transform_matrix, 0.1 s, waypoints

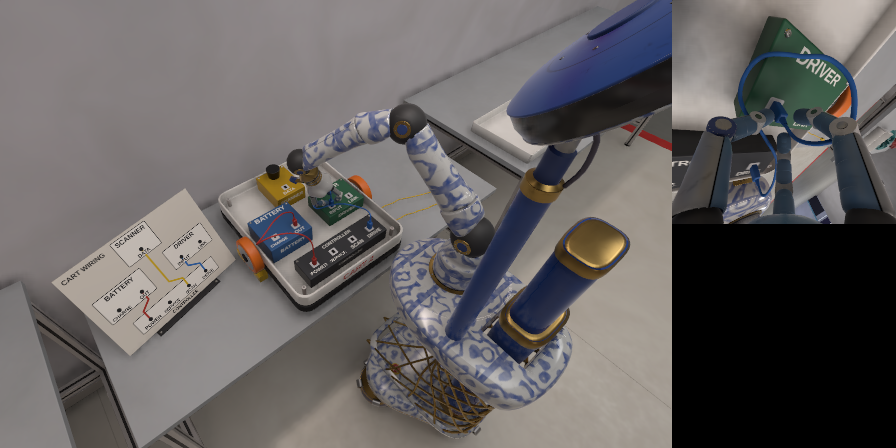R 521 110 905, 2 -46 -89, 1 -89 46, 27, tips 0 -22 147, 18 11 147, -18 11 147. Base. Camera -183 661 1824, 50 -41 -76, -63 -78 1
matrix: 1.000 0.009 0.024 0.521 0.019 -0.889 -0.458 0.110 0.017 0.459 -0.888 0.905; gripper: 0.027; thumb: 0.000 -0.022 0.147; index: 0.018 0.011 0.147; middle: -0.018 0.011 0.147
base: 0.000 0.000 0.000

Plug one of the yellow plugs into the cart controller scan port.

matrix: 1.000 0.007 0.026 0.521 0.018 -0.887 -0.461 0.111 0.019 0.462 -0.887 0.909; gripper: 0.038; thumb: 0.000 -0.027 0.147; index: 0.023 0.014 0.147; middle: -0.023 0.014 0.147
base: 0.000 0.001 0.000
